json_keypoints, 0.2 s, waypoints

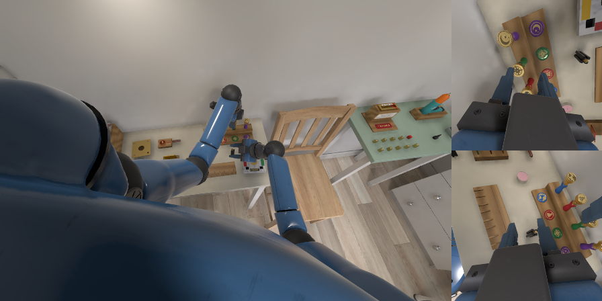R 463 157 895, 4 74 -67, 88 30 38, 39. L 606 215 915, 20 -1 -98, -98 -5 -19, 46. Base. Camera 90 26 1643, 43 19 -88, 41 -91 0
{"right": {"points": [457.9, 68.5, 976.2, 437.0, 148.3, 884.2, 488.4, 165.8, 906.5]}, "left": {"points": [582.9, 216.5, 1032.9, 574.1, 213.8, 908.8, 638.6, 217.0, 921.6]}, "base": [0.0, 0.0, 0.000]}

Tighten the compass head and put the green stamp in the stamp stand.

{"right": {"points": [460.7, 57.6, 975.6, 442.1, 137.1, 883.0, 493.9, 153.5, 905.3]}, "left": {"points": [513.8, 219.3, 1029.7, 529.5, 209.9, 906.6, 590.2, 214.6, 931.6]}, "base": [-0.1, 0.0, 0.000]}
